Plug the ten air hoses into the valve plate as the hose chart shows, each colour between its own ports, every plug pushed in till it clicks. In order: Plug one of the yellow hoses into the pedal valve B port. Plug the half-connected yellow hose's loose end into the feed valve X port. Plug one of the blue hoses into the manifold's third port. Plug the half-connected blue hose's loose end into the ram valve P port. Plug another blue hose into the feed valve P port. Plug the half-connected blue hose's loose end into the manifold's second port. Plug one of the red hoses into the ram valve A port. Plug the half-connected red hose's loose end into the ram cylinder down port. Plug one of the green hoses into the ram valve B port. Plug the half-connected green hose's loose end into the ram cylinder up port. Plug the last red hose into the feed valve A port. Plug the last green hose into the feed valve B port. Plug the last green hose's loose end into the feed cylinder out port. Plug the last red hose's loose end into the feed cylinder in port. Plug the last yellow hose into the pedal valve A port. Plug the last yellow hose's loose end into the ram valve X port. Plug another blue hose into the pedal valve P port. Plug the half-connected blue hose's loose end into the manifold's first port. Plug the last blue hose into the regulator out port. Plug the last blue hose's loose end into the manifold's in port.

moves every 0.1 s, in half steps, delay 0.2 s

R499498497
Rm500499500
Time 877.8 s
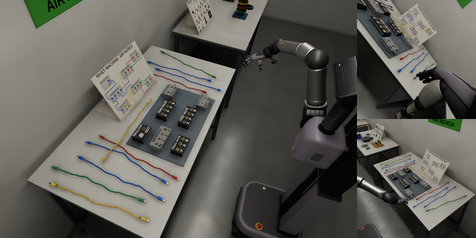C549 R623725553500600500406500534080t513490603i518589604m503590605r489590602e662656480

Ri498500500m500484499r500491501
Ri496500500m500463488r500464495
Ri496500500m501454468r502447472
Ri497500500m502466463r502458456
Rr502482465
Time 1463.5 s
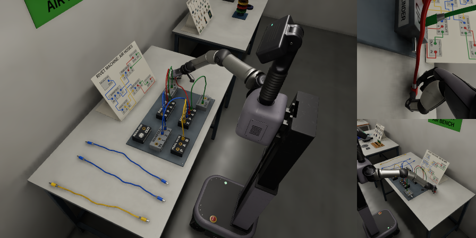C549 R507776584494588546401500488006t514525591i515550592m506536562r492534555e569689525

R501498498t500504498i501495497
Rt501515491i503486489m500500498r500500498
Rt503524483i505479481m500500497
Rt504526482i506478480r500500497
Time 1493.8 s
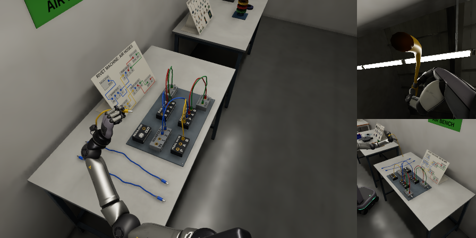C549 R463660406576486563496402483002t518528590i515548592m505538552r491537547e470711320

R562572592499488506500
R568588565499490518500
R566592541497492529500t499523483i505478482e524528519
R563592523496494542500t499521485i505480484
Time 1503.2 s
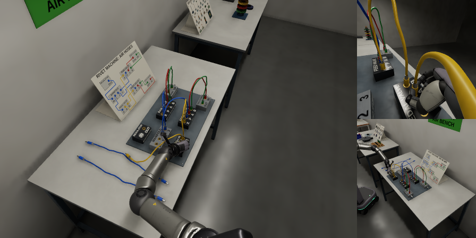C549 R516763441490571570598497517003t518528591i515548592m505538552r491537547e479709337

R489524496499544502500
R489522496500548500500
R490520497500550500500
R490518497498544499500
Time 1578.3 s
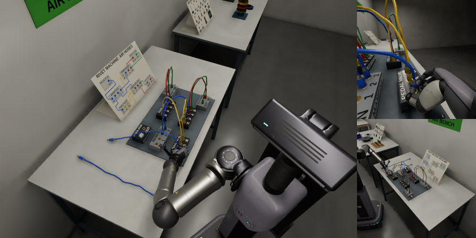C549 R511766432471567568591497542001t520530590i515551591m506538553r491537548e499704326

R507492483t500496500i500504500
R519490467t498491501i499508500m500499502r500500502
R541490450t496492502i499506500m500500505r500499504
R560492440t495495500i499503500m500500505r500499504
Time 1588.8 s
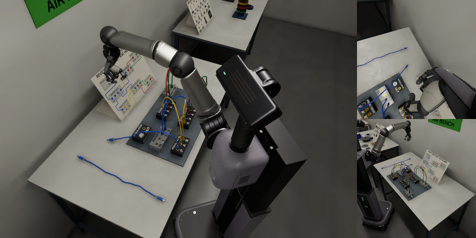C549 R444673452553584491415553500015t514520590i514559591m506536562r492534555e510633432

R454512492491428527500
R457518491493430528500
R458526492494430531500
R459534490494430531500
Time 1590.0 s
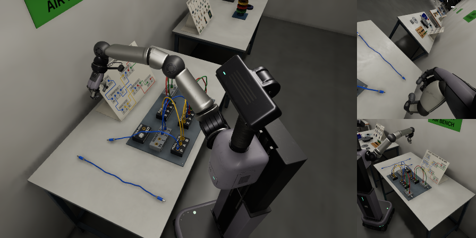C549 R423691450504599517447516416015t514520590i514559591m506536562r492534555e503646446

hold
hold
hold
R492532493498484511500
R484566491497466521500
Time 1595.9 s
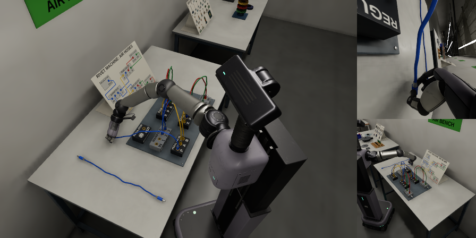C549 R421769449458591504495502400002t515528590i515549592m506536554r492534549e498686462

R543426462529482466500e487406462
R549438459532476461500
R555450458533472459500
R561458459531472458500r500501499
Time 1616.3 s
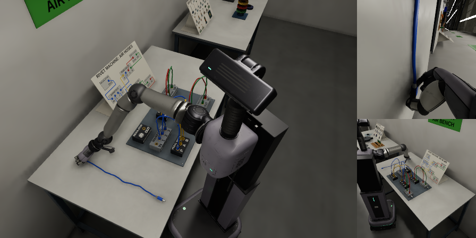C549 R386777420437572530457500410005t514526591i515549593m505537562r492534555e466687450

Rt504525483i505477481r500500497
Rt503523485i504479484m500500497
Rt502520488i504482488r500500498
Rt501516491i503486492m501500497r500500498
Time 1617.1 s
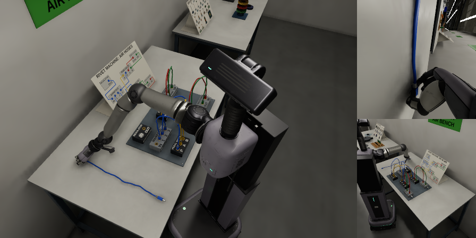C549 R386776420437572530457500410003t515527591i516548592m506537556r492534550e466686451

R507436500535502476500t502513493m500500498r500501498
R509442505549504471500t503515491i502485489m500501498
R508450509559506467500t503518489i502483487
R511458509561508466500t504521487i504481485r500501499
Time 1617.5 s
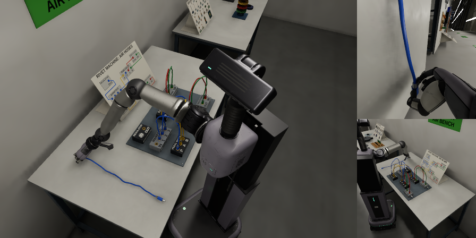C549 R388766421445573541458519411003t514527590i516548592m505537553r492534548e463670439

R515464506561510466500t504523485i505479483
R518468506561510466500t504525482i505477481r499501500
R522470506561510463500t504526480i506477480
R525472508559512462500r500501500
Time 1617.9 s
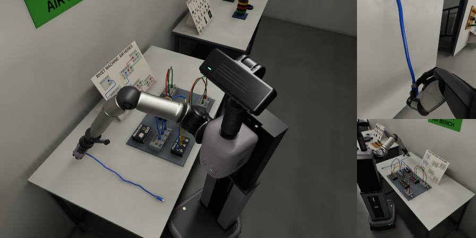C549 R390761423459565564461551423003t515527591i515548592m505538553r492535547e463662407

R532474509557514461500e517560392
R539476513554516459500e514560420
R547476518548518456500e508556447
R558476527542520455500e505544468
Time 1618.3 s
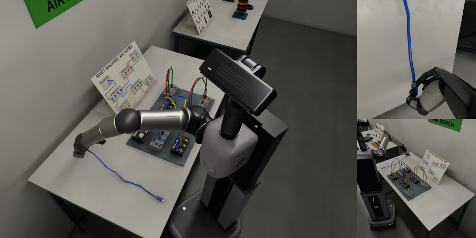C549 R395755426479545587473583451003t517527591i515548592m505538553r492536547e466670388

R570478534532522456500
R584482542521524459500
R596486549509524464500
R606488557500524468500t501524481i506478482
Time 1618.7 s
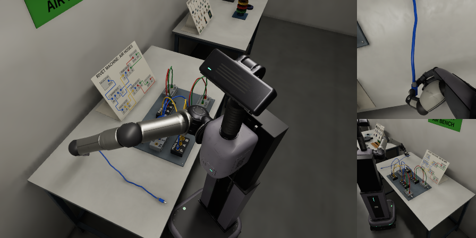C549 R404752431496530595489595470003t517527591i515548592m506538553r492536547e467675384

R609490559492520470500t501525480i506477481
R609492559485518470500t501526479i506477480
R606494557479514469500
R601496554473512466500
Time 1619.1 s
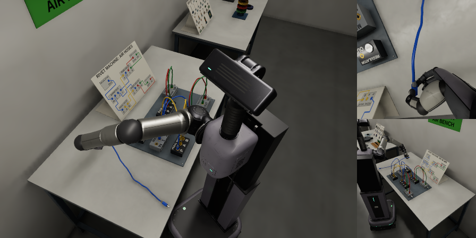C549 R421750440513529595503596471003t517527591i515548592m506538553r492536547e467668387

R588496547467508462500e492458574
R575498539461506459500t500524480i506477481
R559498530456502456500t499521484i505480485m500500499r500500499
R542498520454500452500t498517488i504484489m500501498r500501498
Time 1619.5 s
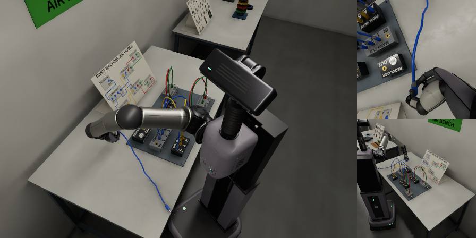C549 R438750449526539588519587455003t517527591i515548592m506538553r492536547e466660399

R530496515450498450500t497513491i502488492
R525496512451496449500i503488492m499500500r499500500
R525494512454494448500t499513492m500499501r500500501
R526492511457490447500
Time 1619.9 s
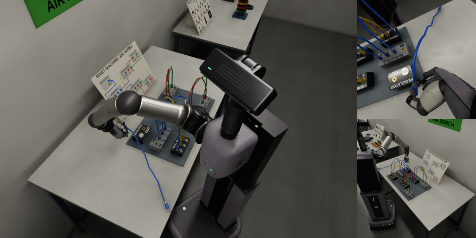C549 R445750452539553576540564435003t514528590i517548592m505539551r492537545e463661415

R531492511457486447500
R534494513458484448500
R540500519461484452500t502514493i503486491r500499500
R543508525469486459500t502512493i503487492
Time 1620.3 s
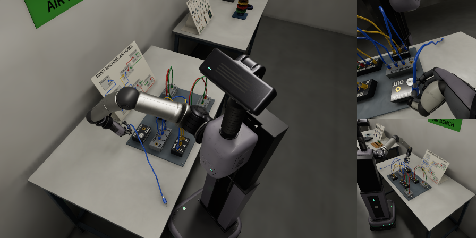C549 R450749453551557564559530426003t513527590i515548592m505538552r492537546e460669424

R546516532476490470500e494538522
R545520533488494481500
R538518527494498490500
R523510516
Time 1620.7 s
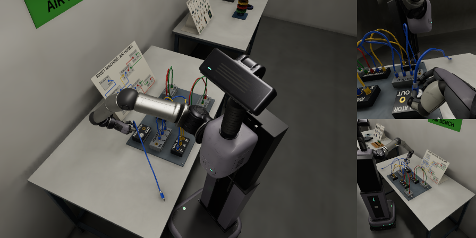C549 R458752459560555558569501428003t513527590i515548592m505538552r492536546e459675428

hold
hold
hold
hold
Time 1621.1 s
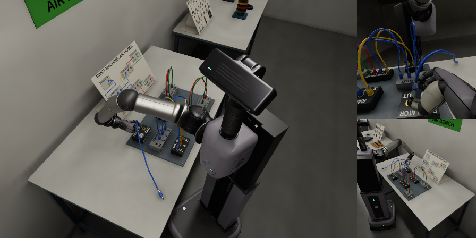C549 R461753461561554558569499428003t513527590i515548592m505538552r492536546e459676429

hold
hold
hold
hold
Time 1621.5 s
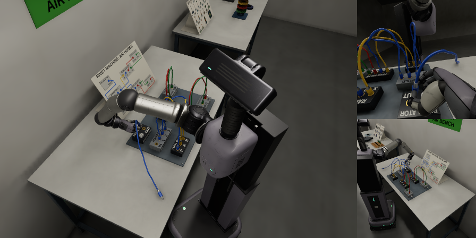C549 R461753461561554558569499428003t513527589i515548592m505538552r492536546e459676429

Rt503512494
hold
hold
hold
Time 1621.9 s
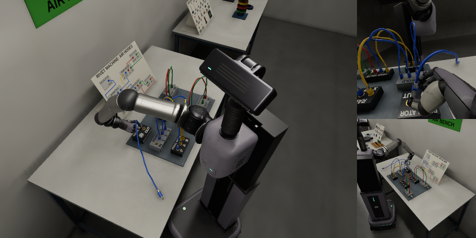C549 R461753461561554558569499428003t514527590i515548592m505538552r492536546e459676429

hold
hold
hold
hold
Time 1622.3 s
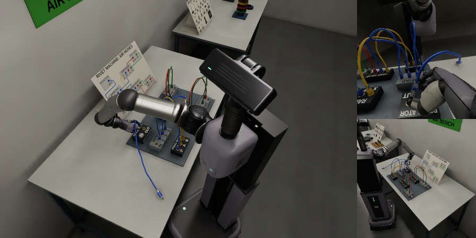C549 R461753461561554558569499428003t514527590i515548592m505538552r492536546e459676429

hold
hold
hold
hold
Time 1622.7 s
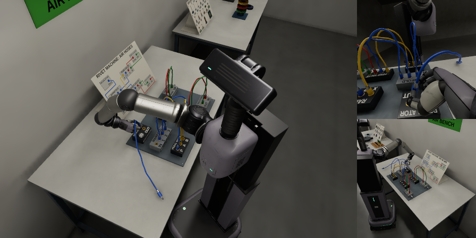C549 R461753461561554558569499428003t515527590i515548592m505538552r492536546e459676429

hold
hold
hold
hold
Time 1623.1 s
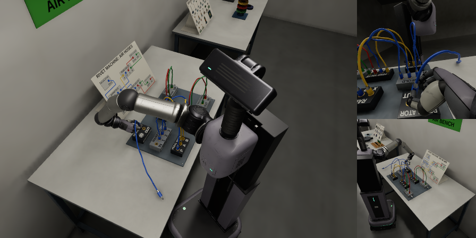C549 R461753461561554558569499428003t515527590i515548592m505538552r492536546e459676429

hold
hold
R508504502491500508500
R513508505484500516500
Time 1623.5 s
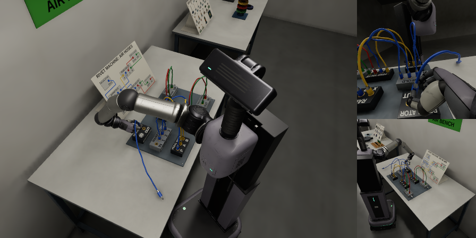C549 R461753461561554558569499428003t515527590i515548592m505538552r492536546e459676429

R517512510475500523500
R519512511473500523500
R517512510473500523500
R516512509476500521500
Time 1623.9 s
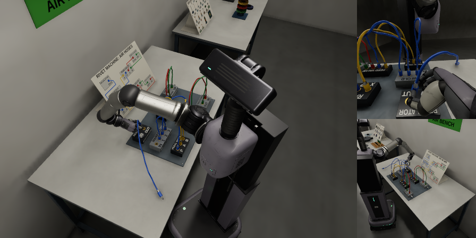C549 R462755462554567551569498428003t515527590i515548592m505538552r492536546e461671434

R511508504485500514500
hold
hold
hold
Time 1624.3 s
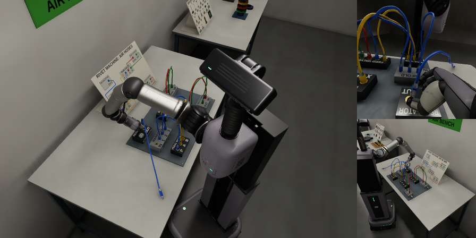C549 R464757463548577543570497428003t515527590i515548592m505538552r492536546e464668438

hold
hold
R508502507496500500500
R514506513492500498500
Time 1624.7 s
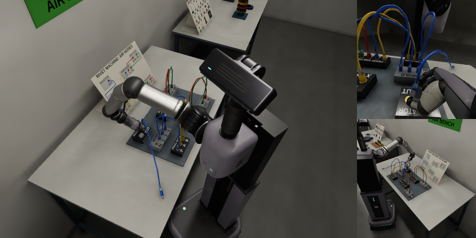C549 R464757463548577543570497428003t515527590i515548592m505538552r492536546e464668439

R514510513
R508512507
R503512502
R501510498
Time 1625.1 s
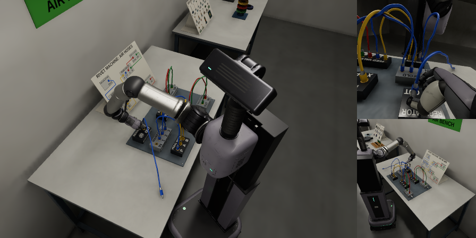C549 R466759465549578540570494428003t515527590i515548592m505538552r492536546e464669441

R504508498
hold
R501504498
R498502499
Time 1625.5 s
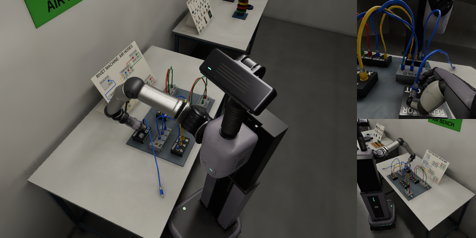C549 R466761465549578540570494428003t515527590i515548592m505538552r492536546e464670441

R498504499
R500506500
R503504499
hold
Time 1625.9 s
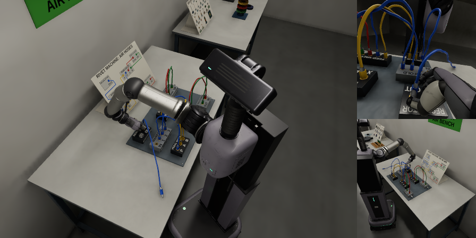C549 R465762465549577540570494428004t515527590i515548592m505538552r492536546e464671441

Rt501515492i504485489m500500501
Rt501518491i504482487
Rt502521488i505480484
Rt502523486i505479482
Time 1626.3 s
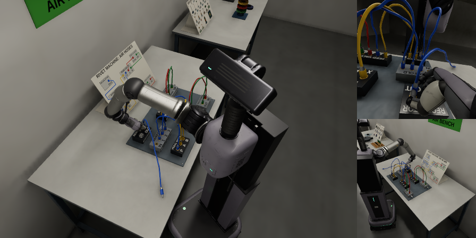C549 R466762465548578540570494428003t515527590i515548592m505538553r492536546e464672441

Rt503525483i506477479
R503504499t503526482i506476478
R503510499502500501500
R503512499503500502500
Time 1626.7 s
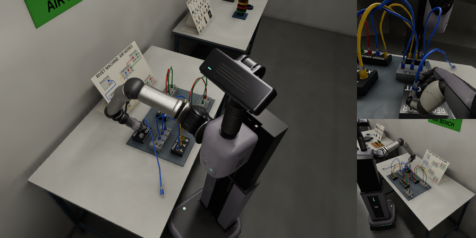C549 R466762465548578540570494428003t516527590i516548592m505538553r492536546e464672441

R501512498
hold
hold
hold
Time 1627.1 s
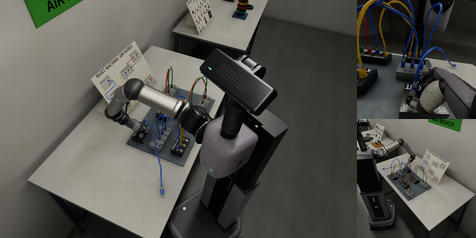C549 R465763465548577542570496428003t516527590i516548592m505538553r492536546e464672441

hold
R503510499500484500500
R503516499500470500500
R503516499500456500500
R503514499500452500500
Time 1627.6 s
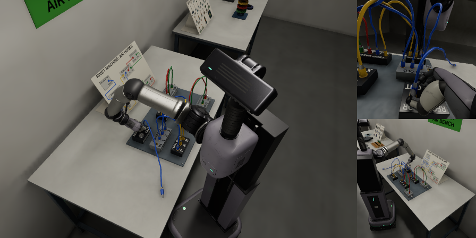C549 R465764465546577544572496431003t517527590i516548592m505538553r492536546e463672440

R503512499498450499500
R503510502498456499500
R502510501498482499500
R502510501500512500500t500526481i506477480
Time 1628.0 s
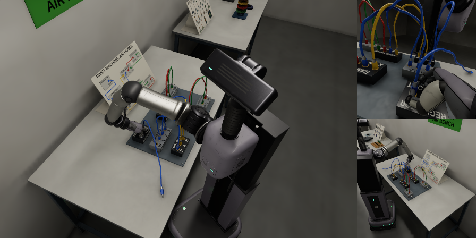C549 R465765465531577555589495455003t518527590i516548591m505538553r492536546e462670433

R500508500500536500500
R500506500500544500500
R500504500500534500500
R502504501
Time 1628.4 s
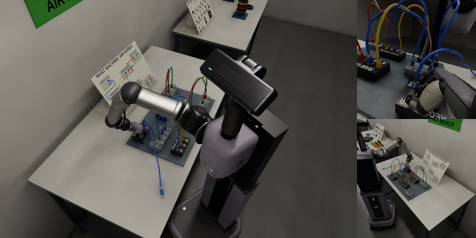C549 R465765465536577552585495448003t517527590i515548591m505538553r492536546e462672436

hold
hold
hold
hold
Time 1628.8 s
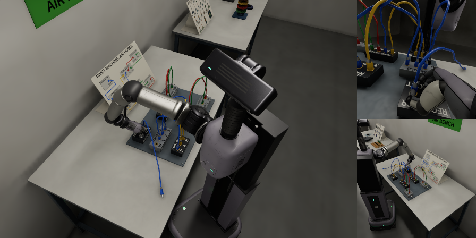C549 R465765465542577548579495439003t517527590i515548591m505538553r492536546e462673438

hold
R503504499500502500500
R502508501500514500500
R502512501500526500500
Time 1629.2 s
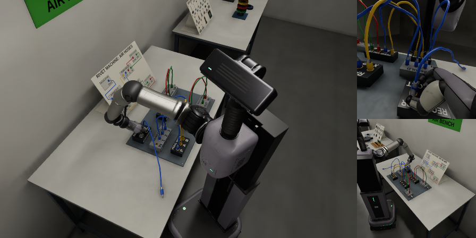C549 R465765465542577548579495439003t517527590i515548591m505538553r492536546e462673438

R502512501500526500500
hold
hold
hold
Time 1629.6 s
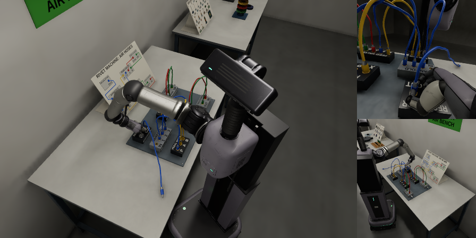C549 R465765465547577543572495430003t517527590i516548591m505538553r492536546e463675441

hold
hold
R503506499t501521487i504481486
R501500498t500508496i501492496
